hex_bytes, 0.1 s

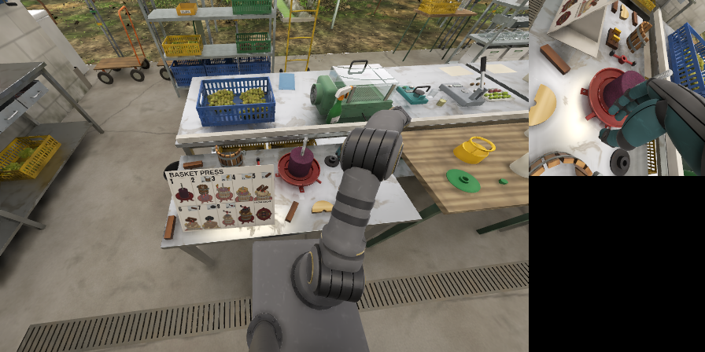R 331 542 460, 20 98 -10, -89 22 41, 23, tips 13 23 104, 18 57 105, 4 58 106. Base. Camera 807, 0 82 58, 100 0 0

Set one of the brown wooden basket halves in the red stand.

7DF7A393C8387A26AEAEA800800800800800800800800800800800800
